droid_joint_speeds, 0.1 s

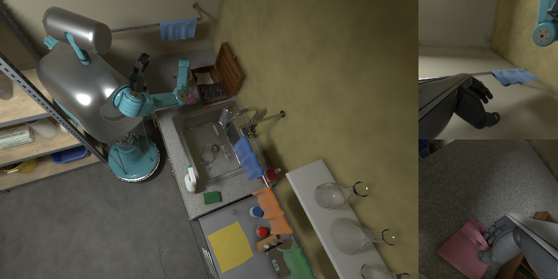R joints 54 14 -56 60 41 -92 -23, 488 -189 42, -30 -60 -74, 43 60 -67, 26, tips 15 26 124, 21 68 125, 4 68 125. L joints 1 12 -50 96 61 69 -72, 427 101 190, 97 21 -11, -11 -2 -99, 33, tips 15 -23 124, 21 -71 125, 4 -71 125. Torso joints 466. Base. Camera -234 -732 1278, 40 14 -91, 61 -78 15

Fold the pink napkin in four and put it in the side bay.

[0.06, -0.13, -0.02, -0.16, -0.02, 0.03, 0.00, 0.73, 0.000, 0.000, 0.000, 0.000, 0.000, 0.000, 0.000, 0.000, 0.000, 0.00, 0.00, 0.00, 0.00, 0.00, 0.00, 0.00, 0.66, 0.000, 0.000, 0.000, 0.000, 0.000, 0.000, 0.000, 0.000, 0.000, 0.000, 0.000, 0.000, 0.00]
